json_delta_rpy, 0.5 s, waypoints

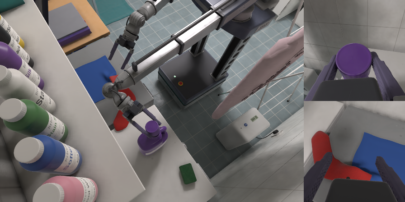R 793 55 1100, 71 22 -67, 29 -96 0, 80. L 842 477 1173, -31 88 -36, 94 33 0, 56. Camera 975 641 1963, -23 -32 -92, -83 55 2

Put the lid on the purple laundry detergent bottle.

{"right": {"position": {"x": 0.2, "y": 0.0, "z": 0.3}}, "left": {"position": {"x": -2.4, "y": 0.4, "z": -7.9}, "rotation": {"roll": -2.2, "pitch": -0.5, "yaw": 0.0}, "grip": 0.58}}
